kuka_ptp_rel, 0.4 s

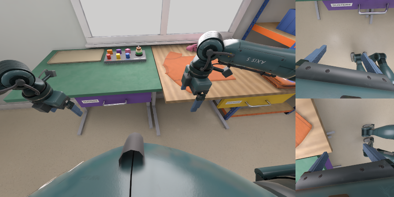R joints 87 54 -83 119 -90 95 -25, 395 -205 904, 1 0 -100, -100 -1 -1, 110. L joints 75 72 -78 121 -100 84 33, 406 305 863, 14 -3 -99, -26 -96 -1, 110. Torso joints 320. Base. Head -6 49. Camera 107 -8 1245, 66 -7 -75, -10 -100 0

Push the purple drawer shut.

END
